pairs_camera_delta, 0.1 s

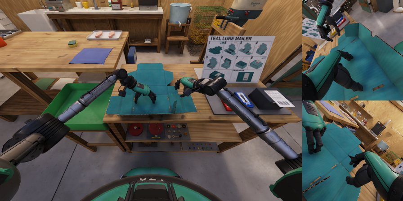R 169 -53 596, -12 44 89, -36 -85 38, 39, tips 15 19 124, 24 73 126, 6 73 125, -10 40 66, -21 39 59. L -39 6 617, 2 63 78, -100 5 -1, 93, tips 15 7 124, 23 -101 125, 6 -102 125, -10 -40 66, -21 -39 60. Base. Head 0 46. Camera 495, 0 -64 -77

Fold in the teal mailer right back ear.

R: position x=+26 y=-38 z=+21 rotation rx=+3.5 ry=-7.7 rz=-4.6 grip=-16 thumb thumb_x=+1 thumb_y=+12 thumb_z=-2 index index_x=-1 index_y=-9 index_z=-1 middle middle_x=+0 middle_y=-10 middle_z=-2 ring ring_x=+0 ring_y=+1 ring_z=-2 little little_x=+0 little_y=+0 little_z=-1 | L: position x=-1 y=+6 z=+5 rotation rx=-0.7 ry=-0.7 rz=+0.8 grip=-15 thumb thumb_x=+1 thumb_y=-3 thumb_z=+1 index index_x=+0 index_y=+0 index_z=+0 middle middle_x=+1 middle_y=+2 middle_z=+1 ring ring_x=+0 ring_y=+0 ring_z=+0 little little_x=+0 little_y=+0 little_z=+0 | base forward=+0 left=+0 turn_left=+0.0
